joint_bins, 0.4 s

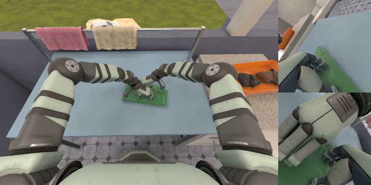R joints 95 12 37 63 1 -33 -89, 571 -45 829, -1 0 -100, 16 99 0, 48, tips 13 9 105, 18 70 105, 3 70 105, -10 71 102. L joints 98 6 40 76 4 -30 -98, 489 -34 834, 0 0 -100, 16 99 0, 47, tips 13 -9 104, 18 -69 105, 3 -70 105, -10 -70 102. Torso joints 756. Base. Head 0 57. Camera 126 -1 1475, 54 0 -84, 0 -100 0

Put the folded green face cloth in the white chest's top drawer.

128 128 128 128 128 128 128 152 128 128 128 128 128 128 128 128 128 128 128 128 127 127 127 126 127 127 126 150 128 128 128 128 128 128 128 128 128 128 128 128 128 128 128 128 128 128
